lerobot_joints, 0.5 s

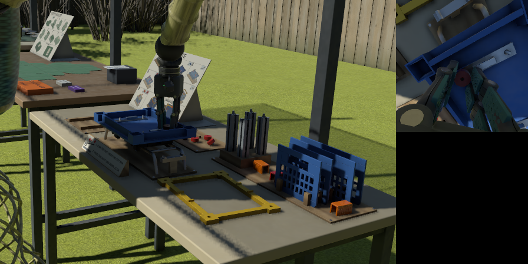R joints 114 28 41 118 -87 -49 -148, 618 -98 130, 1 -1 -100, -74 68 -1, 25. Torso joints 706. Base. Camera -112 -1554 562, 48 83 -27, 87 -49 5
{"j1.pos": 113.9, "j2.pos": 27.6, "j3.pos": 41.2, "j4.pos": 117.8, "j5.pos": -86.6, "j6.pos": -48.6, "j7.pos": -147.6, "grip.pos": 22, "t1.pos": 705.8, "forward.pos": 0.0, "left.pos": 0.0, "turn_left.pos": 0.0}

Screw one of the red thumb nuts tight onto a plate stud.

{"j1.pos": 114.9, "j2.pos": 26.5, "j3.pos": 39.7, "j4.pos": 117.8, "j5.pos": -85.3, "j6.pos": -47.0, "j7.pos": -91.2, "grip.pos": 16, "t1.pos": 706.2, "forward.pos": 0.0, "left.pos": 0.0, "turn_left.pos": 0.0}
